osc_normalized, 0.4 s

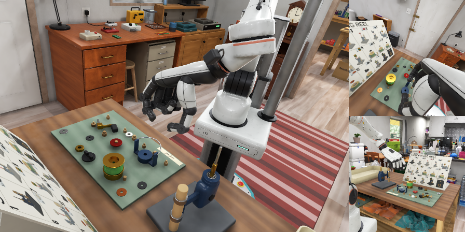R 562 -105 172, 28 -3 -96, -23 -97 -3, 24, tips 23 35 155, 24 98 157, 9 62 105, -14 57 94, -30 55 85. Base. Camera 1015 96 520, -79 -30 -53, -43 89 15

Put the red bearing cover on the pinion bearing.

[-0.133, -0.499, -0.256, 0.031, 0.141, -0.267, 0.65, 0.000, 0.000, 0.000, 0.000, 0.000, 0.000, 0.000, 0.000, 0.000, 0.000, 0.000, 0.000, 0.000, 0.000, 0.000, 0.000, 0.000, 0.000]
